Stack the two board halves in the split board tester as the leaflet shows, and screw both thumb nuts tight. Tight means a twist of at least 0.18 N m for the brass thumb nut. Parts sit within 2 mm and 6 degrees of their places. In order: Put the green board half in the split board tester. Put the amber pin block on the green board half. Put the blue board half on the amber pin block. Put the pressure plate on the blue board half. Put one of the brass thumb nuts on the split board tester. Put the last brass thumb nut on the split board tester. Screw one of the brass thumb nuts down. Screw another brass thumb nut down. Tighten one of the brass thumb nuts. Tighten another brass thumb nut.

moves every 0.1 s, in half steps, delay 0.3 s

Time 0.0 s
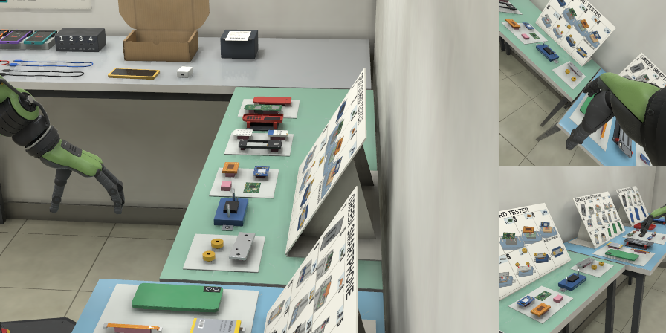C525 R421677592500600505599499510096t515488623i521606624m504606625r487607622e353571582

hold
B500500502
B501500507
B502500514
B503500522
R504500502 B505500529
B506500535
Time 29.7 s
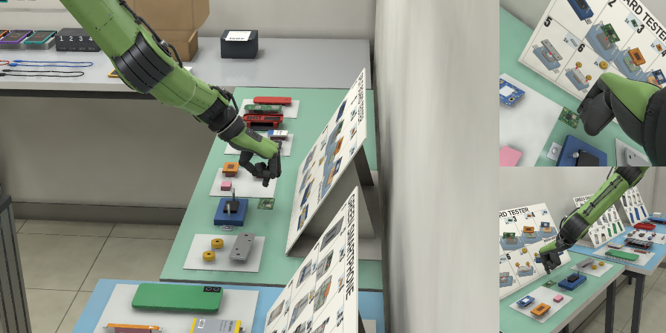C525 R504704668508600504599493487000t521544580i517548625m506543574r490540567e450616618

Rt499498518i498517504
Rt497481538i497537503
Rt495458540i498548499
Rt496448524i500541495
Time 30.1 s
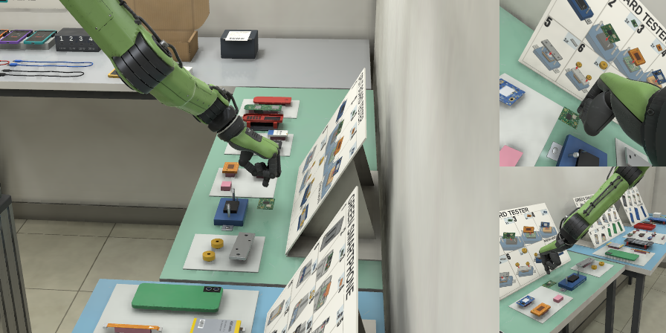C525 R504704668508600504599493487000t521544582i517550625m506543574r490540567e450616618

hold
Rt499481499
Rt499493499
hold
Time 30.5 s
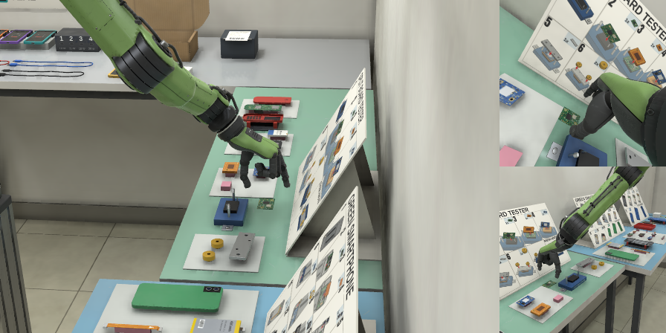C525 R504704668508600504599493487057t516500625i515601625m506543574r490540567e450616618

hold
Rt500499500
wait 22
R500500500t500503501i500498501
R503504504t500511502i500484502
R504510506t500513501i500482497
R504512506499502502500t500512500i500486496
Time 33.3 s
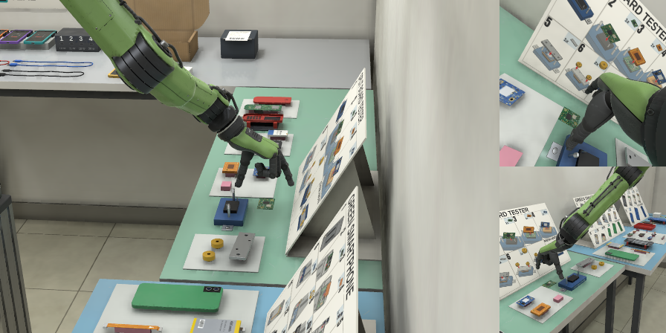C525 R504704668508600504599493487072t515488623i515606623m506543574r490540567e450616618

R504512506t500508496i500489485
R504512506502500501500t500509491i501489486
R503514504502500501500t501512483i501489489
R501520503501500503500t501510486i501497496
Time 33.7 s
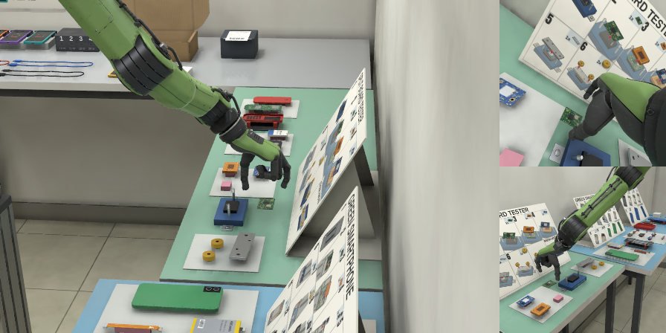C525 R505706669507600503599494486048t515502624i515587621m506543574r490540567e449618620

R501528503500500504500t500509491i500498499
R502532501500500504500t499500501i501497499m500500499r500500499
R502534501500500504500t499500502i500495499m500500497r500500497
R500532500500500504500t500501499i500499500m500501500r500500499
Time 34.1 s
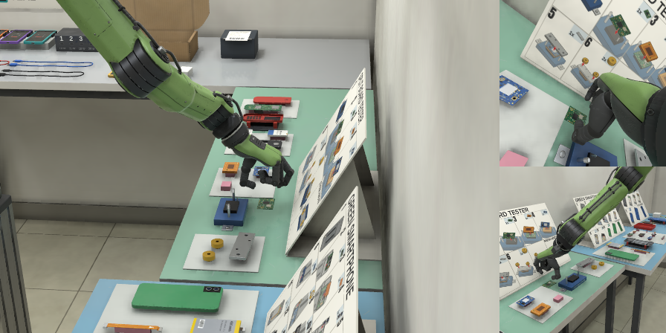C525 R505710670505600504599496486029t516516608i516575608m506543574r490540567e448620623

R500526500501500503500t501505497i500499500m500500499r500500499
R500518500501500503500t501504497m500500498r500501498
R501512498i500501500m500500501r500500501
R500506500m500500502
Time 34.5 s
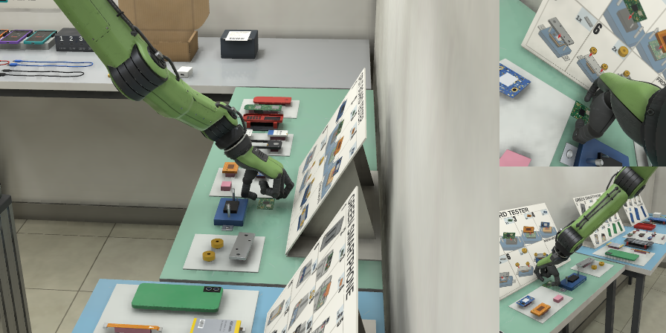C525 R505717670501600504599499486025t516518608i517572607m506544573r490540565e446623629

R500508500
R500508500i499502502r500500501
Rt500499501
Ri499503503
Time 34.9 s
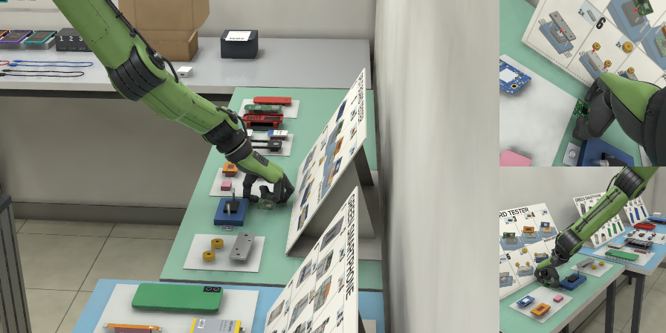C525 R505719670500600504599500486022t516521606i517572606m506544574r490540565e445625631

hold
Rt501504501i500498503
Ri500497502
Rt501505500i500496501
Ri500496501
Rt500499500i500500501
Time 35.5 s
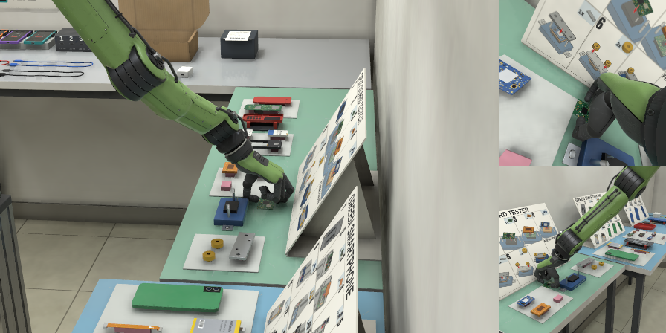C525 R506719670500600505599500486021t516522607i517571607m506544574r490540566e445625631

Rt500501499i500498500m500500499r500500499
R497506501m500500497r500500497
R497504501t500502500
R497502501m500500497r500500497
R498500499m500500497r500500497
R498500499
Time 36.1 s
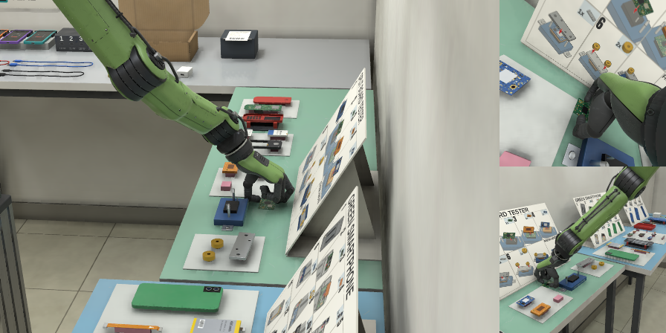C525 R506719670500600504599500486019t517523606i517570606m506544572r490540564e445625631

R498498499i500497500m500500497r500501498
R497496501
R500492500t500502499
R500488500501500498500t500503499i500497499
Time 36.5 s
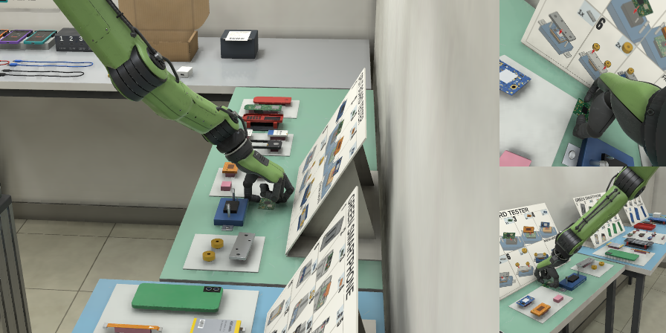C525 R506719670500600504599500486018t517524606i517570607m506544569r490540561e445624631

R500482500499500497500
R497474501499500497500
R497468501500500496500
R498468499500500496500
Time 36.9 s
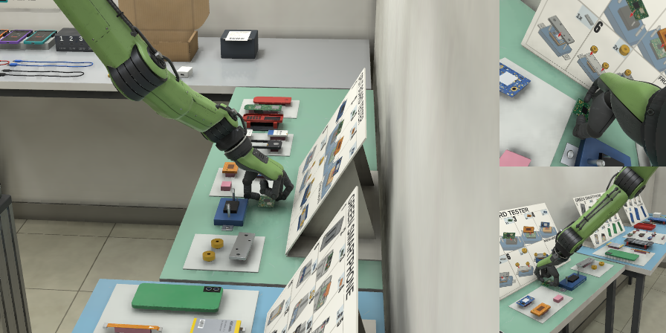C525 R506717670501600504599499486018t517523607i517570608m506544567r490541560e445624629

R498472499500500496500
R498478499499500497500
R499488502
hold
